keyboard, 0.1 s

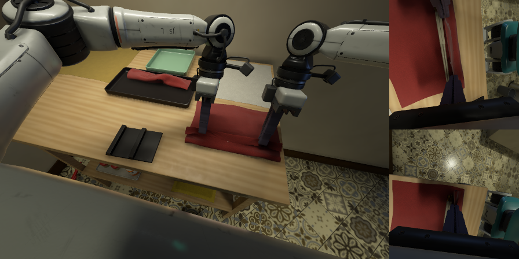R 206 382 236, -9 94 -33, -22 -34 -91, 2. L 27 384 280, -9 94 -33, -22 -34 -91, 2. Base. Head 14 54. Camera 422, 0 81 58, 100 0 0

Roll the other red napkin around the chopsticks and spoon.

R> d1 f2 w3 x2 L> d1 f3 w3 k1 z3
